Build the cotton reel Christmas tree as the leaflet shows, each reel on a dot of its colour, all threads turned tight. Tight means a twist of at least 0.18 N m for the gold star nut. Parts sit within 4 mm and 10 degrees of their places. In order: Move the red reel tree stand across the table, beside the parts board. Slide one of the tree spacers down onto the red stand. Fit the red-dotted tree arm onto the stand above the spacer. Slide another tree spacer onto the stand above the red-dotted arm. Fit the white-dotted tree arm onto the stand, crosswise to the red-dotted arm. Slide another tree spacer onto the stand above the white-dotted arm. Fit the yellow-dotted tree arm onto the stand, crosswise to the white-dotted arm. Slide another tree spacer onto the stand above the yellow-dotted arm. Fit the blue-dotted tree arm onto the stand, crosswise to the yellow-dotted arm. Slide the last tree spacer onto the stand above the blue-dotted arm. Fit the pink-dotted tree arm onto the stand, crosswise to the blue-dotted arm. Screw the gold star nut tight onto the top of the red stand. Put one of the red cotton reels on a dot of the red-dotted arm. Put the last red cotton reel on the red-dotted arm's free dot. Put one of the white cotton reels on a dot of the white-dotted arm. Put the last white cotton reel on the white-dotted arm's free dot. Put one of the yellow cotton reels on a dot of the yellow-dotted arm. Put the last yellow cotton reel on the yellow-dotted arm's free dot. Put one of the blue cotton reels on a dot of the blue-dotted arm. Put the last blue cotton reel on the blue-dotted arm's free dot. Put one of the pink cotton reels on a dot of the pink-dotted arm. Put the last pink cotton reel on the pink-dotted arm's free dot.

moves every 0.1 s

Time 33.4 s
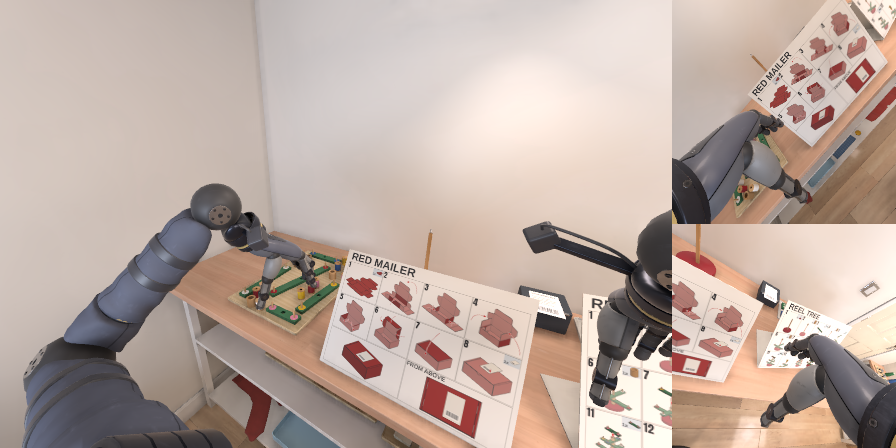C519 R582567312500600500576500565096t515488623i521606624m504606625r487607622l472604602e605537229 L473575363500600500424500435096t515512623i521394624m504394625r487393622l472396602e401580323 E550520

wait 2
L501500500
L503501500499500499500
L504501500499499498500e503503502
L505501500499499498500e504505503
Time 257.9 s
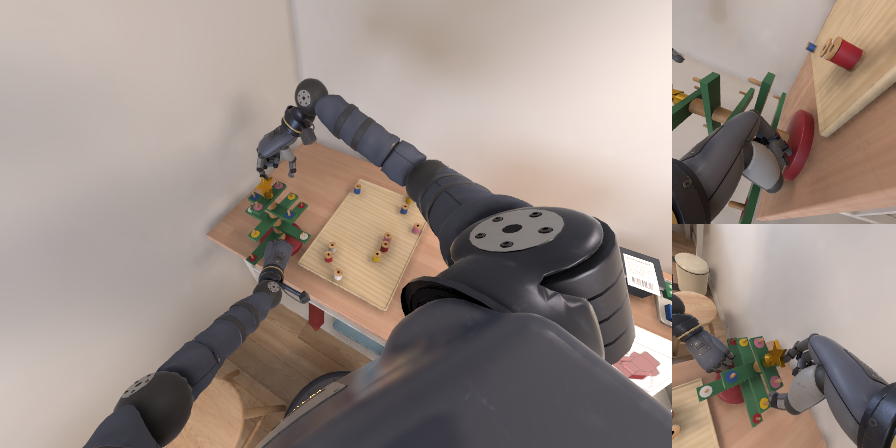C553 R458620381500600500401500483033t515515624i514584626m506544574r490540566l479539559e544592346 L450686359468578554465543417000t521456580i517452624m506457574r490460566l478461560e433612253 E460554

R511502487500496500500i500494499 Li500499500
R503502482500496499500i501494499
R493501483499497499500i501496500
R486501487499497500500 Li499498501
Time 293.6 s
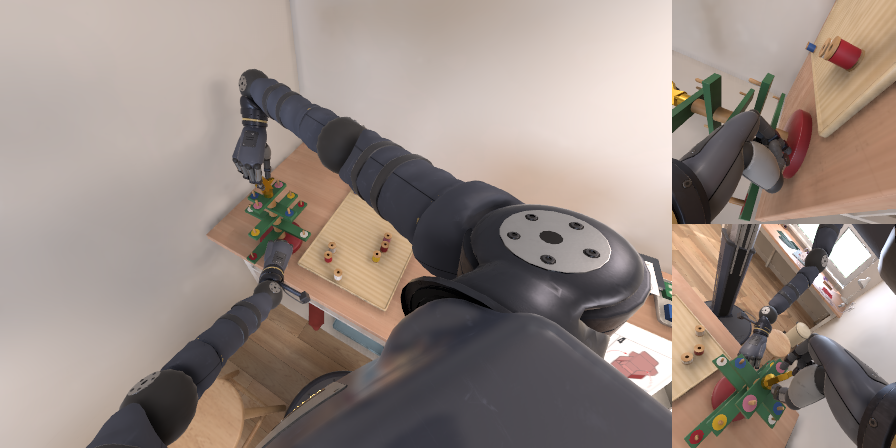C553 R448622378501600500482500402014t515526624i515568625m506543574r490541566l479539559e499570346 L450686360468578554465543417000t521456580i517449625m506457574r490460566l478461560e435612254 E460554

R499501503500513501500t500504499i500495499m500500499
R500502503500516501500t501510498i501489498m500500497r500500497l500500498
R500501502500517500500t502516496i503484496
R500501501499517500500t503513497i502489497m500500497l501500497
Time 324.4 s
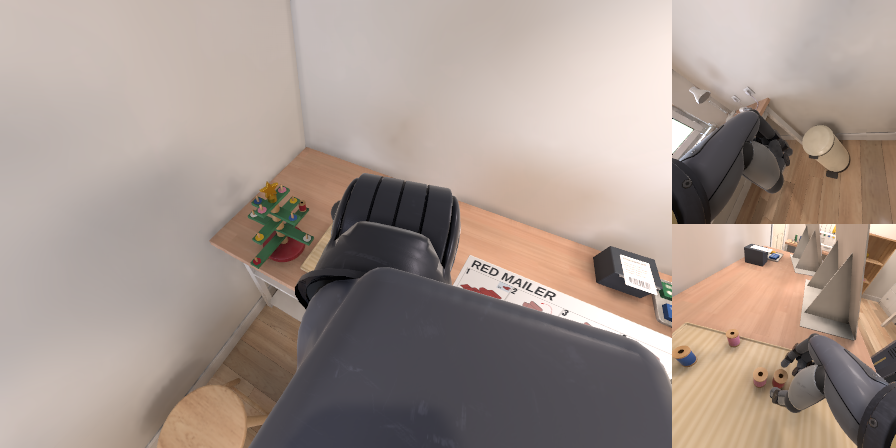C551 R537678373524591534581500442022t515521624i515573625m506543574r490540566l479539560e513632292 L397666159475597496596526512000t521456580i518452625m506457574r490460566l478461560e446569107 E429552

R508516495
R506518496
R503515498
R501509499
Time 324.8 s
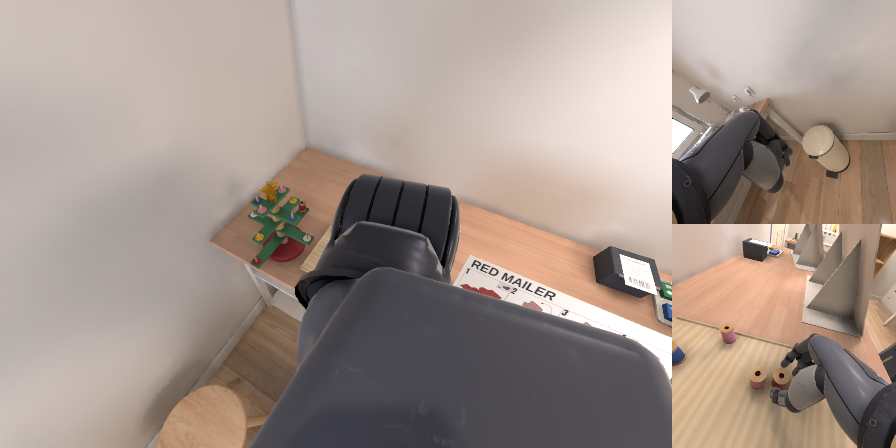C551 R539685371525591534581500442022t515521624i515573625m506543574r490540566l479539560e514632291 L397666159475597496596526512000t521456580i518452625m506457574r490460566l478461560e446569107 E429552

hold
hold
hold
R500499501e491500499
Re472500498
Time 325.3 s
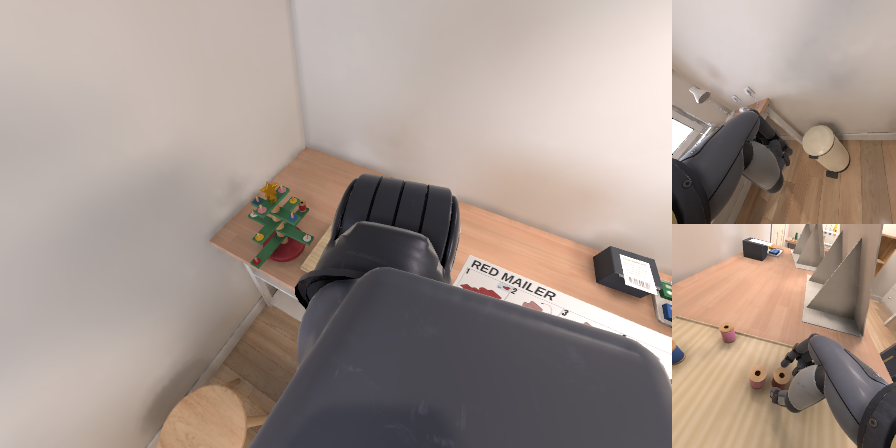C551 R539686371524591534581500442022t515521624i515573625m506543574r490540566l479539560e512632291 L397666159475597496596526512000t521456580i518452625m506457574r490460566l478461560e446569107 E429552

Re459499498
Re455496501
Re455493504
Re455490508
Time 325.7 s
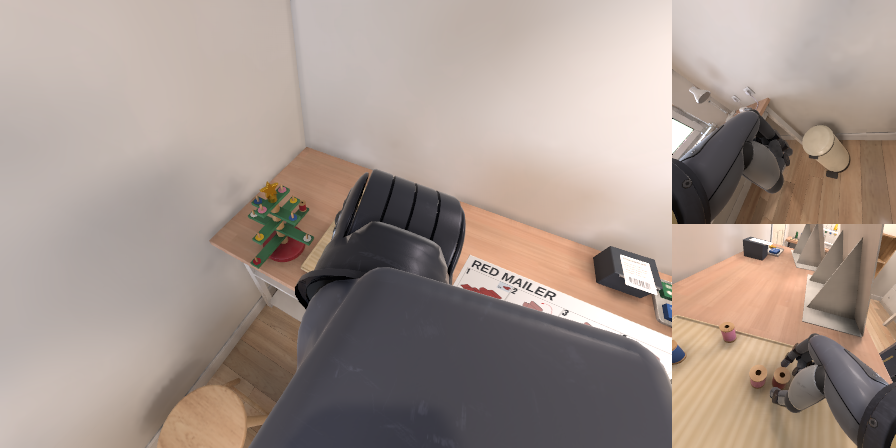C551 R539685371524591534581500442022t515521624i515573625m506543574r490540566l479539560e494631291 L397666159475597496596526512000t521456580i518452625m506457574r490460566l478461560e446569107 E429552

Re457487511
Re459485514
Re461482517
Re464480521
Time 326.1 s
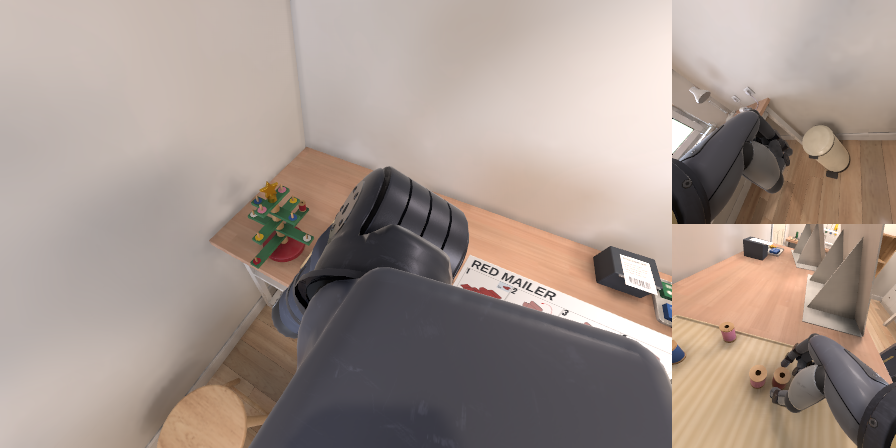C551 R539685371524591534582500442022t515521624i515573625m506543574r490540566l479539560e476624297 L397666159475597496596526512000t521456580i518452625m506457574r490460566l478461560e446569107 E429552

Re467478523
Re470476526
Re473474528
Re478473530
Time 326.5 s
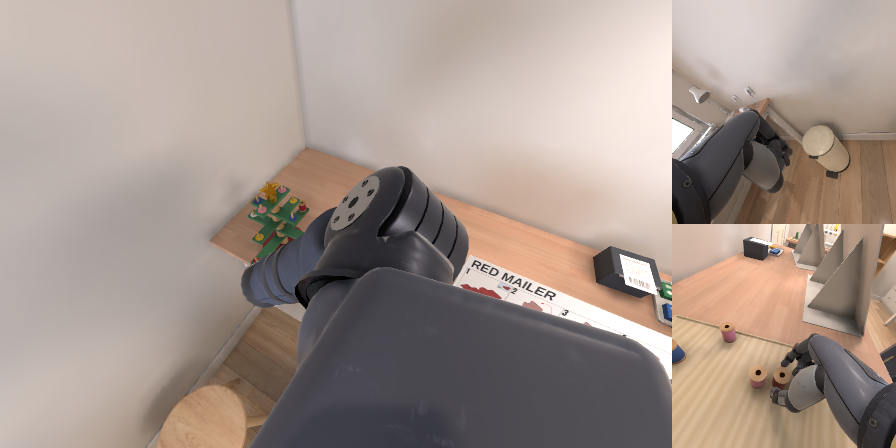C551 R539686371524591534582500442022t515521624i515573625m506543574r490540566l479539560e462614309 L397666159475597496596526512000t521456580i518452625m506457574r490460566l478461560e446569107 E429552

Re482472532
Re486471533
Re491471533
R501500499e495472532
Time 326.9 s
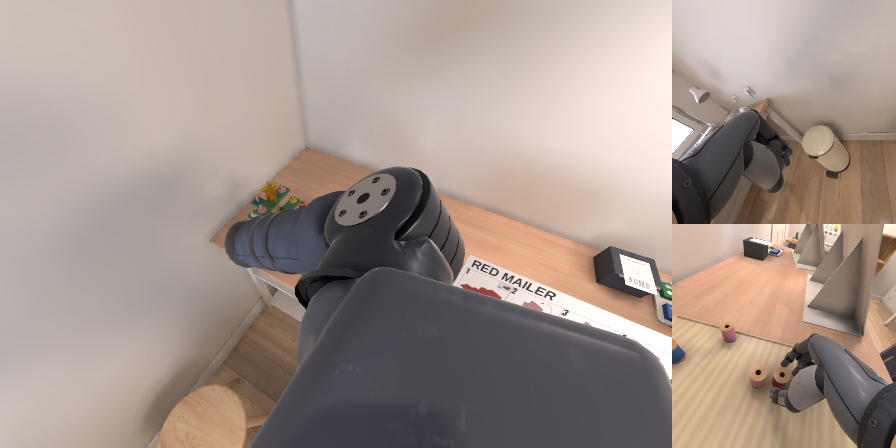C551 R539686371524591534582500442022t515521624i515573625m506543574r490540566l479539560e456601323 L397666159475597496596526512000t521456580i518452625m506457574r490460566l478461560e446569107 E429552

Re499474531
Re502476529
Rt500502500i500497500e505479525
R500500500t500504500i500495500
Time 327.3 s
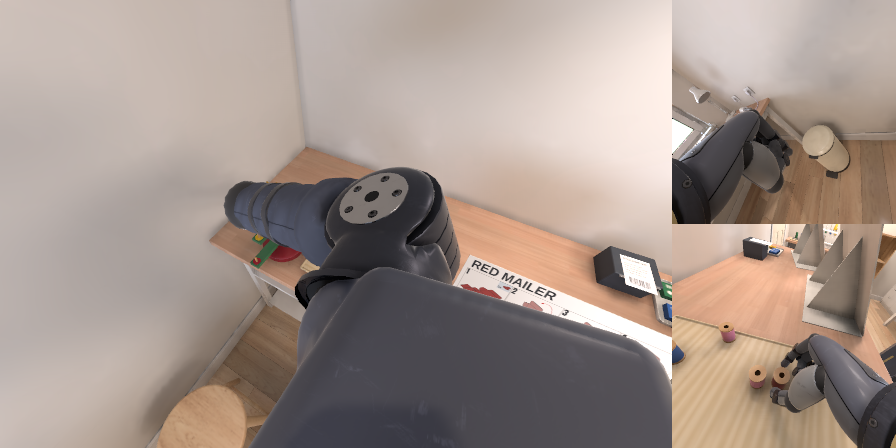C551 R539686371524591534581500442022t515521624i515573625m506543574r490540566l479539560e456590336 L397665159475597496596526511000t521456580i518452625m506457574r490460566l478461560e446569107 E429552

Rt500504500i500495500
Rt500504500i500495500
R500499500t500503500i500495500
Rt500503500i500495500
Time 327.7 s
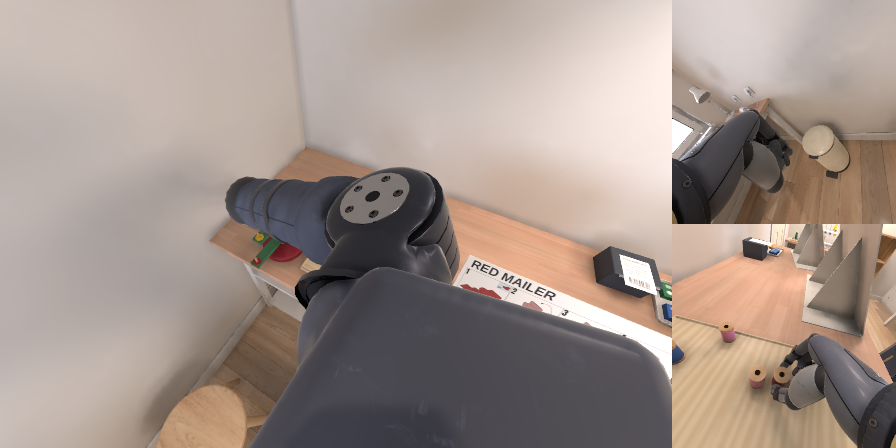C551 R539686371524591534581500442014t515526624i515566626m506543574r490540566l479539560e456590336 L397666159475597496596526512000t521456580i518452625m506457574r490460566l478461560e446570107 E429552

Rt500504500i500494500
R500500500t500503500i500496499
Rt501507498i501492497m500500498r500500498l500500498
Rt501512497i502488496m500500497r500500497
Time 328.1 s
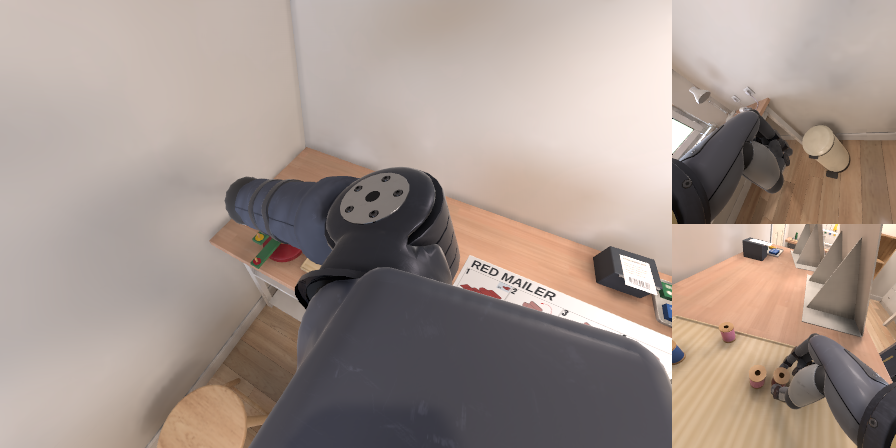C551 R539686371524591534581500442012t515526625i515564626m506543574r490540566l479539560e456590336 L397666159475597496596526512000t521456580i518452625m506457574r490460566l478461560e446570107 E429552

Rm500500497l501500497
Rt501513497m500500497r500500497
Rm500500497r500500497l501500497
Ri501489497m500500497
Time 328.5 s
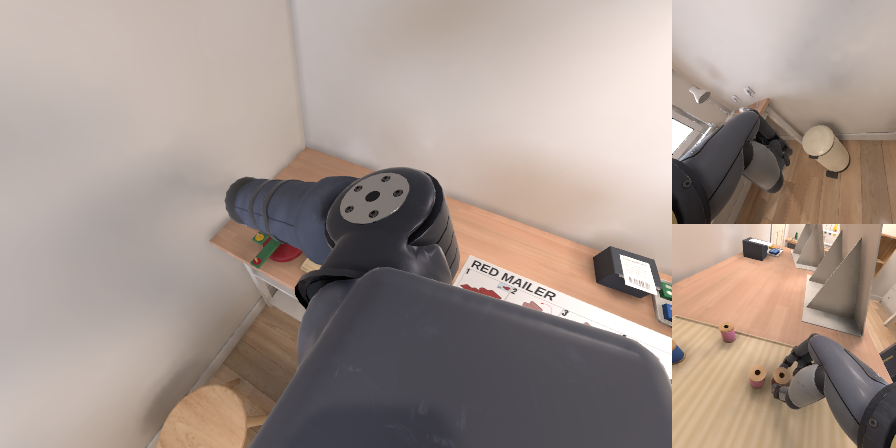C551 R539686371524591534581500442011t515528624i516563625m506544570r490540562l479539556e456590336 L397666159475597496596526511000t521456580i518452625m506457574r490460566l478461560e446569107 E429552

Rm500500497r500500497l500500498
Rm500500497l500500498
hold
Rt502510497i502490497m500500497r500501498l500501498
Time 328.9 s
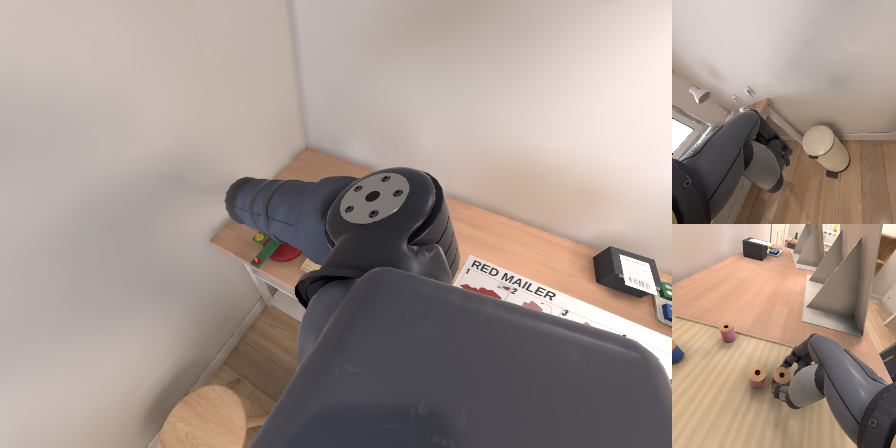C551 R539686371524591534581500442011t515528624i515564625m506544566r490540559l479540553e456590336 L397666159475597496596526512000t521456580i518452625m506457574r490460566l478461560e446569107 E429552

R500499500t501506498i501494498r500501498l500501498
R500493500t501505499i500495499m500501499l500501499
R499484500i500495499r499502500e492491498
R492476499500499500500m500501501l500500501e484488491
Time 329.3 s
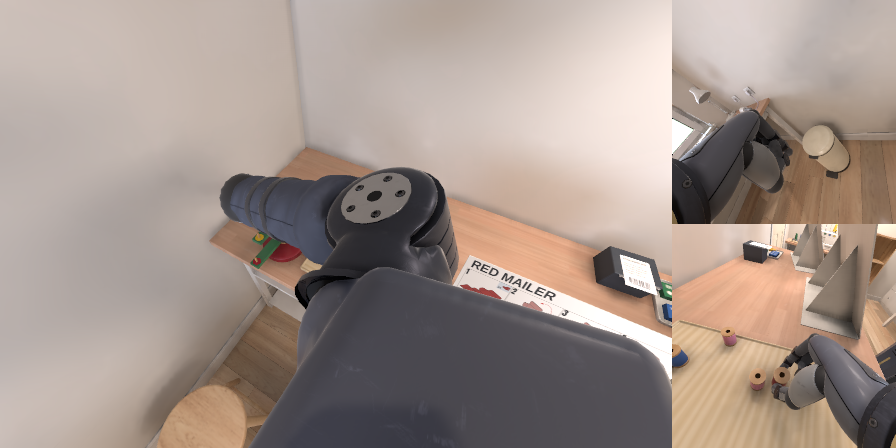C551 R538681371524591534582500442012t515528624i515565626m507544564r490541558l478541552e455588336 L397666159475597496596526511000t521456580i518452625m506457574r490460566l478461560e446569107 E429552

R483472497500497500500t501505499m500500502r500501501e477483485
R469471495500495500500e472477479
R457473493500493500500e468475469
R449479492501492500500t501506499i501492498e468479459
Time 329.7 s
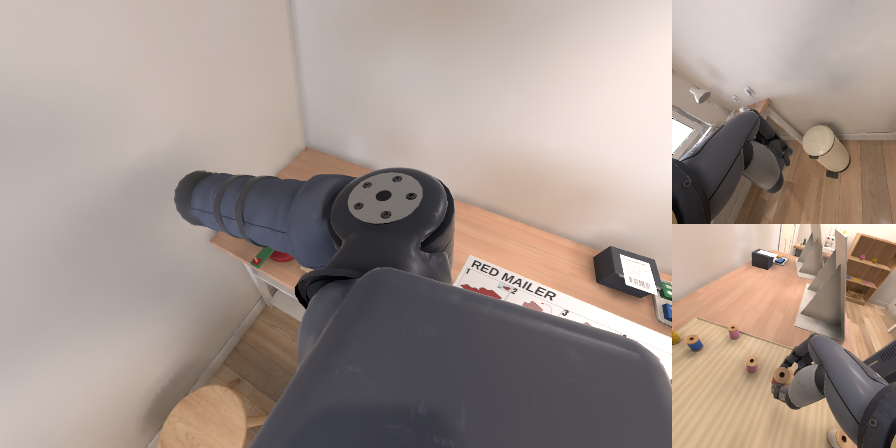C551 R526670369521591536586500448012t515528624i515565626m507544566r490542558l478541553e443578326 L397666159475597496596526512000t521456580i518452625m506457574r490460566l478461560e446569107 E429552

R446484491501492499500t501507499i501491498e472480456
R445488489500492499500t501509498i502490497m500501498r500501499l500501499e478476463
R445491488500493500500r499501498e483473470
R445493488500493500500t501511497i501490497m500501498l500501498e486472473
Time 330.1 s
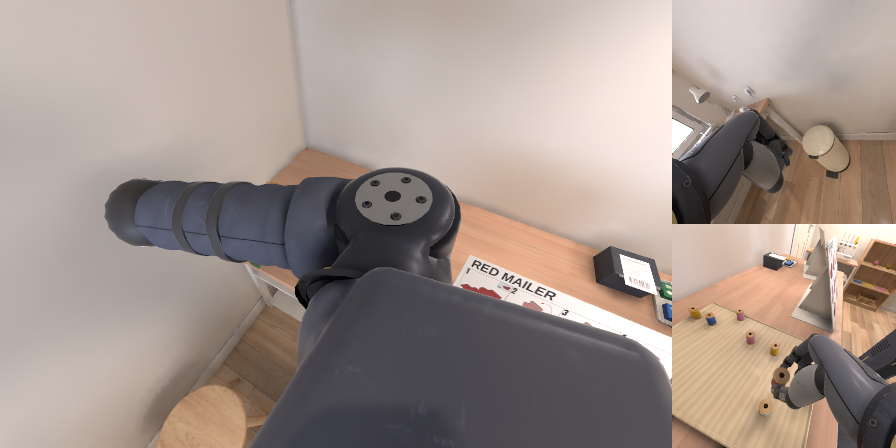C551 R498663363517591539592500460012t515527624i516563625m507545564r490543557l478541552e433567310 L397666159475597496596526512000t521456580i518452625m506457574r490460566l478461560e446569107 E429552

R445493488500492500500e489472475
R445493487500492500500t501509498i501492498m500500499e492474478
R444492487500493500500t501505499i501495499l501500500e494474481
R445492488500493500500m500499501r500500501l501500501e496478483
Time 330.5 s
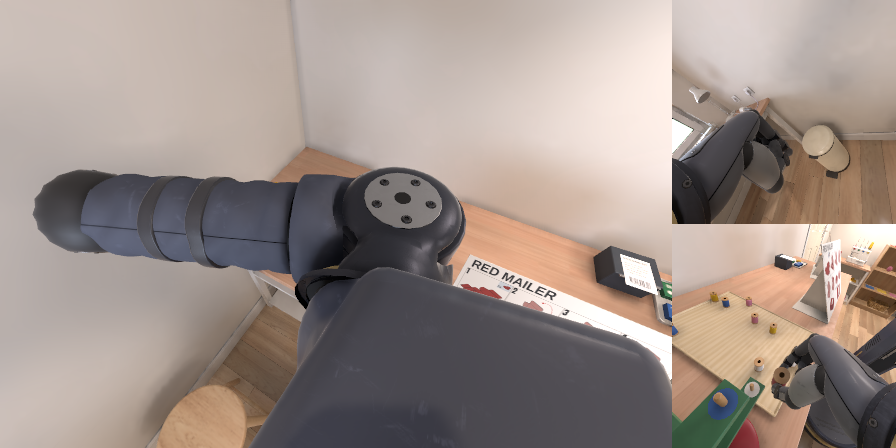C551 R473659357512590541596500471012t515528624i515564626m507545563r489543557l478542551e429555300 L397665159475597496596525512000t521456580i518452625m506457574r490460566l478461560e446569107 E429552

R445493489500493500500m500499502l501499502e497484481
R444495490500493500500r500499502e498493481 Le501500500
R444497492500492500500e499498482
R447502496500492501500e500505487
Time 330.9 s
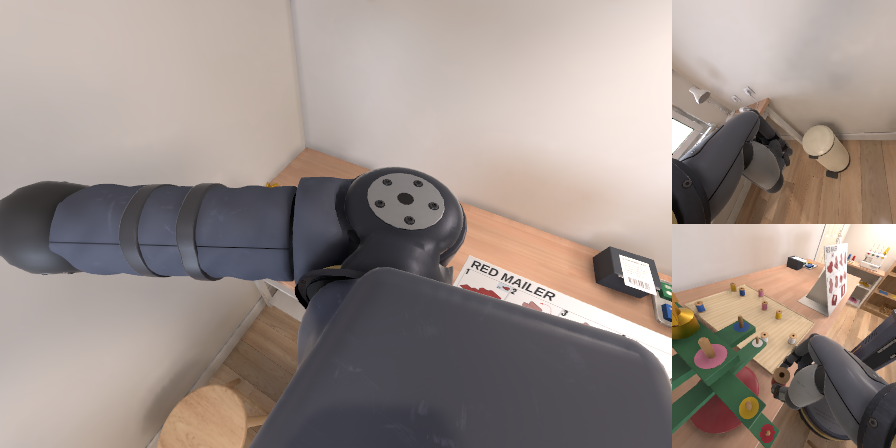C551 R451658353508590542598500481012t515527624i515564626m507544565r490542558l478541553e428552291 L397666159475597496596525511000t521456580i518452625m506457574r490460566l478461560e446570107 E429552

R451507499500492501500m500500501e500515491
R464511502500494500500
R479513502500496500500
R491509502t501507498i501493498
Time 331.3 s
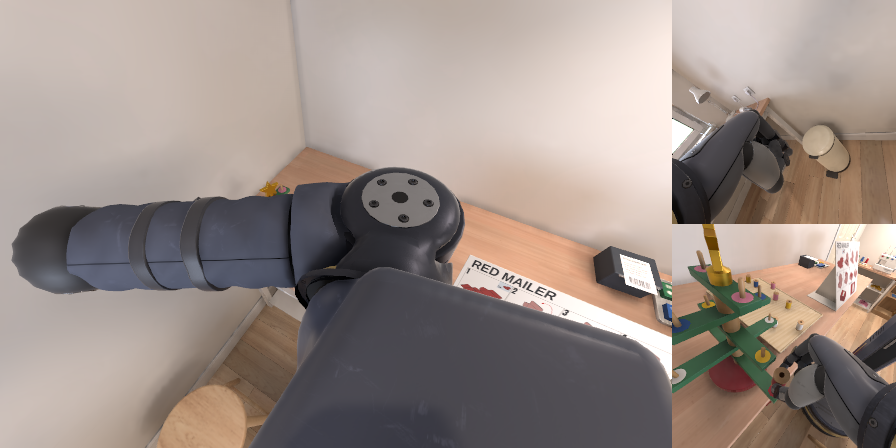C551 R434662353504590543600500490012t515527624i515564626m507544566r490542559l478541553e429558289 L397665159475597496596525512000t521456580i518452625m506457574r490460566l478461560e446569107 E429552

R498504501r500500499
Rm500500499
Rt500505499i500495499
Rm500500501
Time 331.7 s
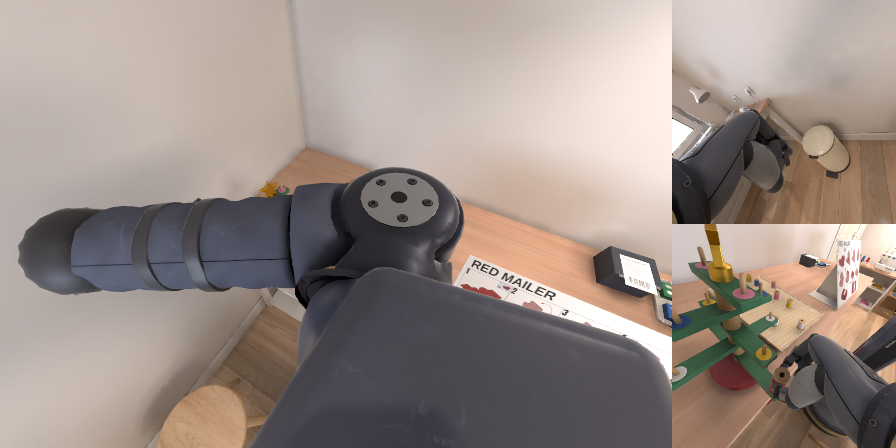C551 R434663354504590543600500490012t515527624i515564626m507544565r490542558l478541553e428559290 L397666159475597496596526512000t521456580i518452625m506457574r490460566l478461560e446569107 E429552

Rr500500501
Rt501505499
hold
hold
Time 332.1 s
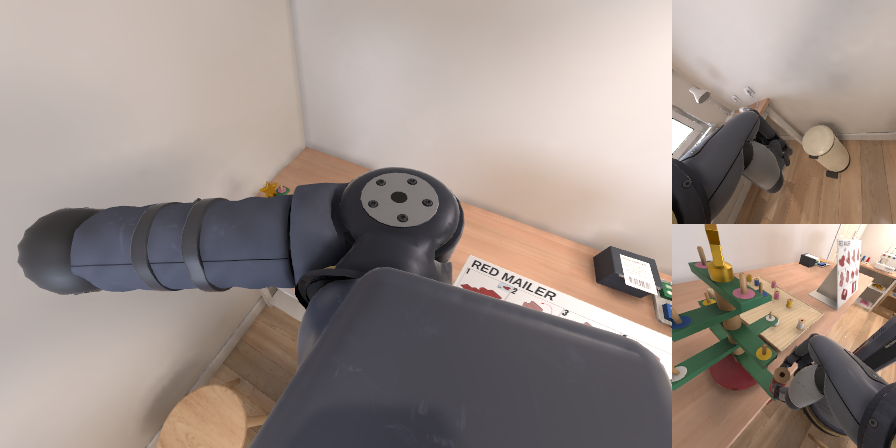C551 R434663353504590543600500490012t515527624i515565626m507544566r490542559l478541553e428559290 L397666159475597496596526512000t521456580i518452625m506457574r490460566l478461560e446569107 E429552

R500500500
R500503501499500500500
R500505502
R500505502
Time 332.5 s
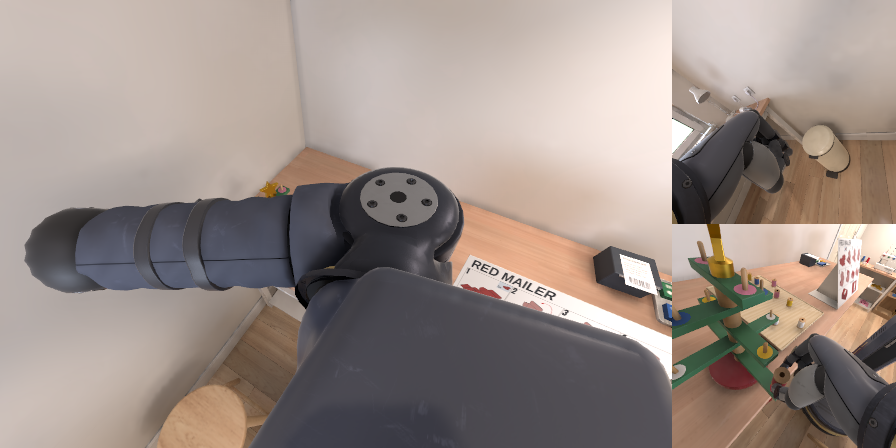C551 R434664354504591542600500490012t515527624i515565626m507544566r490542559l478541553e429560290 L397666159475597496596526512000t521456580i518452625m506457574r490460566l478461560e446569107 E429552

R500505502
R500506501
R500506500
R500505500
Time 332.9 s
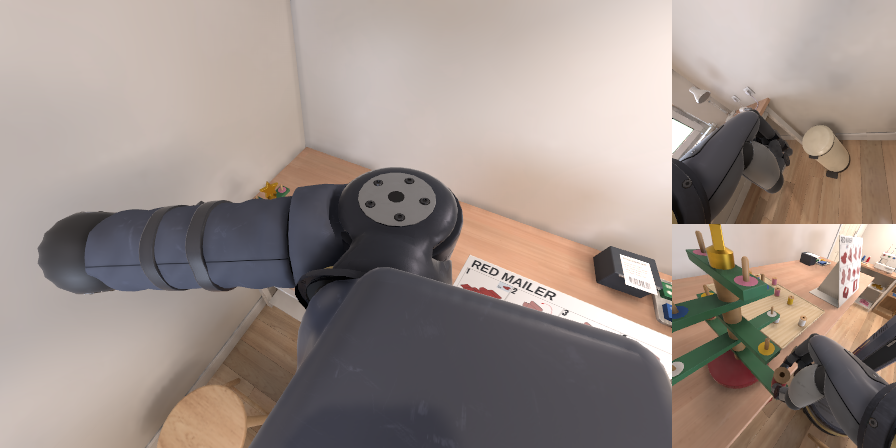C551 R434667354504591542600500490012t515527624i515565626m507544566r490542559l478541553e429563291 L397666159475597496596526512000t521456580i518452625m506457574r490460566l478461560e446569107 E429552

R500505500
R501505500
R501505500
R501505500
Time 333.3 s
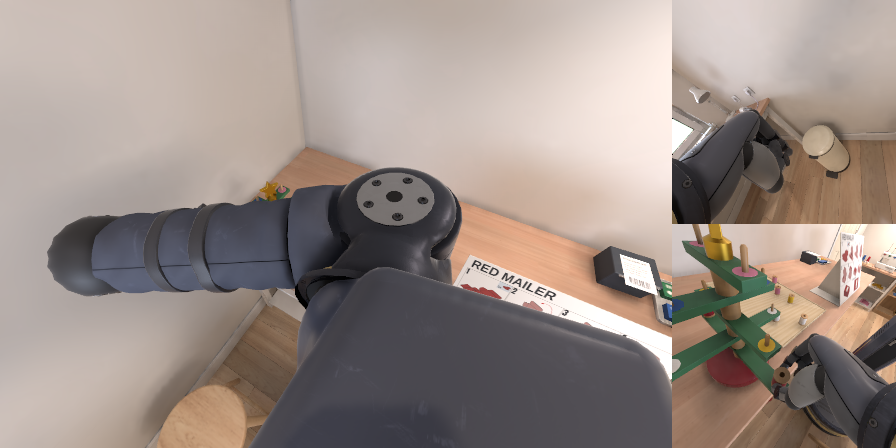C551 R434669354504591542600500490012t515527624i515565626m507544566r490542559l478541553e429565291 L397666159475597496596526512000t521456580i518452625m506457574r490460566l478461560e446569107 E429552

R501506499
R500506499
R500505500e501502504
R501502500
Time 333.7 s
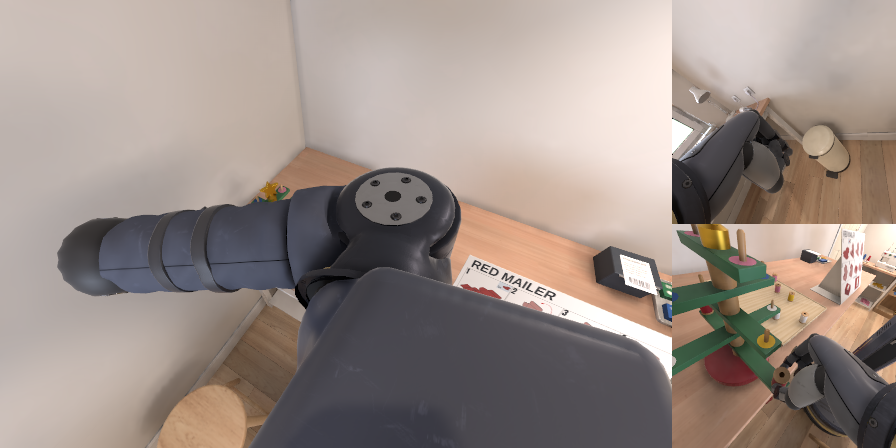C551 R434671354504591542600500490012t515527624i515564626m507544566r490542559l478541553e430567292 L397666159475597496596526512000t521456580i518452625m506457574r490460566l478461560e446570107 E429552

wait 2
Rt500504499
Rt500502500i500498500
Rt500499500i500501500
R500500500t500498500i500502500
Rt500497500i500503500
Rt500496500i500504500
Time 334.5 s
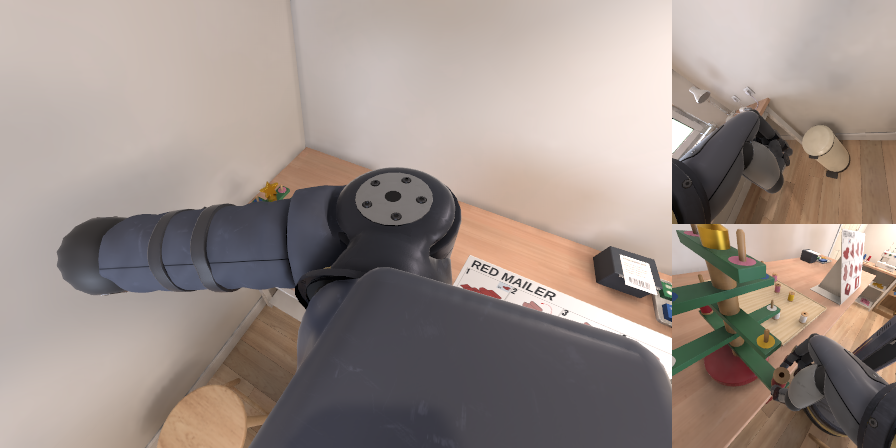C551 R434671354504591542600500490016t515524624i515567626m507544566r490542559l478541553e430567292 L397666159475597496596526512000t521456580i518452625m506457574r490460566l478461560e446570107 E429552

Rt500496500i500507500m500500502r500500502l500500502
Rt500498500i500505500m500499505r500498503l500500503
Rt500499500m500500506r500498504
Rm500500505r500498503l500500503
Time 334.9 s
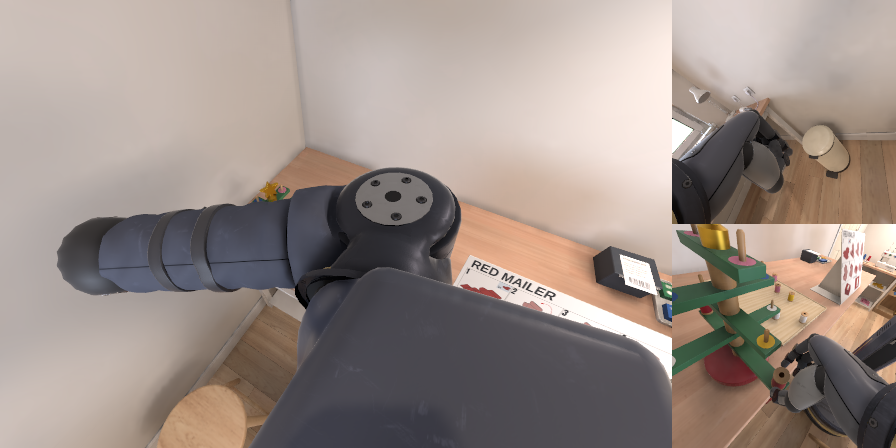C551 R434671354504591542600500490021t515522624i515572626m507543572r490540562l478541556e430567292 L397666159475597496596526512000t521456580i518452625m506457574r490460566l478461560e446570107 E429552

Rr500500502
R500494501r500500502
R500487500m499500501r500500502l500500501
R503479499499500500500r500500502
